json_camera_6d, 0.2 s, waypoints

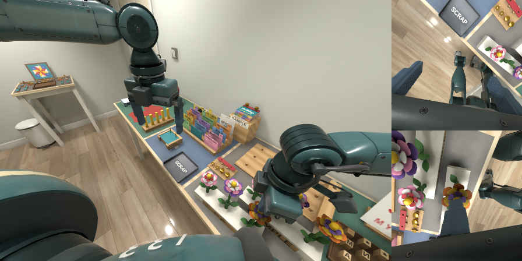R 171 193 330, 0 79 62, -34 58 -74, 0. L -99 -17 360, 0 79 62, 94 21 -26, 110. Base. Camera 550, 0 -79 -62
{"right": {"position": [0.171, 0.193, 0.330], "rotation": [0.939, 0.211, -0.272, -0.344, 0.578, -0.740], "gripper": 0.000}, "left": {"position": [-0.099, -0.017, 0.360], "rotation": [0.337, -0.583, 0.739, 0.942, 0.208, -0.265], "gripper": 0.110}, "base": [0.000, 0.000, 0.000]}

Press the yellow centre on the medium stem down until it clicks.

{"right": {"position": [0.177, 0.178, 0.317], "rotation": [0.939, 0.211, -0.273, -0.345, 0.578, -0.740], "gripper": 0.000}, "left": {"position": [-0.099, -0.017, 0.361], "rotation": [0.337, -0.583, 0.740, 0.942, 0.208, -0.265], "gripper": 0.110}, "base": [0.000, 0.000, 0.000]}
